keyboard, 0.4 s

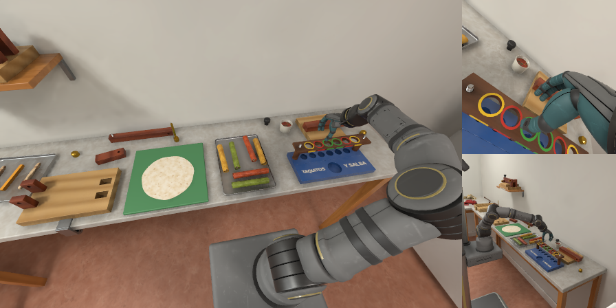R 363 491 519, -7 100 -1, -7 1 100, 45, tips 13 11 105, 18 68 106, 4 68 105. Base. Head -10 50. Camera 630, 0 77 64, 100 0 0

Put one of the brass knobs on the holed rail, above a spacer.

> a89 r6 w10 i1 e12 j8 x23 thumb 1 21 -3 index 0 -17 -1 middle 0 -13 -1
